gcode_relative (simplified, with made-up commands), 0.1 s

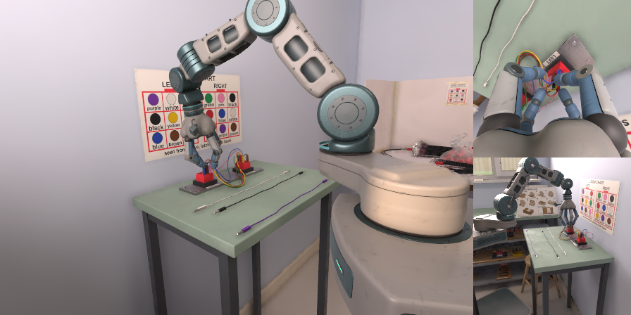R 511 -312 934, -10 -20 -98, 87 -49 1, 44, tips 0 -32 157, 17 0 150, 0 31 157, -31 0 157. Base. Camera 239 434 1120, 22 -95 -22, -98 -22 -4

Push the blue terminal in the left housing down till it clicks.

M100 (index) 2.3 0.0 0.4
